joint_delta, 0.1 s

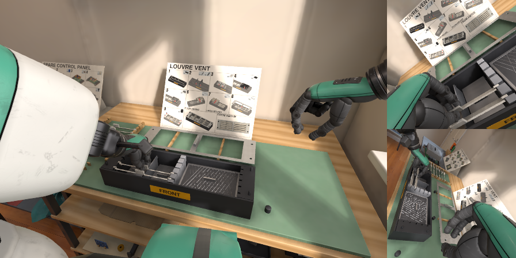R joints 108 93 -64 95 129 -88 -44, 426 -403 262, 11 15 -98, 54 82 19, 15, tips 15 32 124, 23 61 125, 6 62 125, -10 41 66, -21 39 60. L joints 120 33 -101 129 56 -80 96, 457 -1 95, 13 -4 -99, -99 11 -13, 1, tips 15 -38 125, 24 -54 126, 6 -54 126, -10 -43 56, -22 -41 51. Torso joints 179. Base. Camera 24 -216 499, 84 12 -52, 14 -99 -1

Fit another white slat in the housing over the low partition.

R500500500500500500500501t500500500m500500500l499500499 L500500500500500500500502t500501500i500499500m500499500r500500500l501500501 B500500500
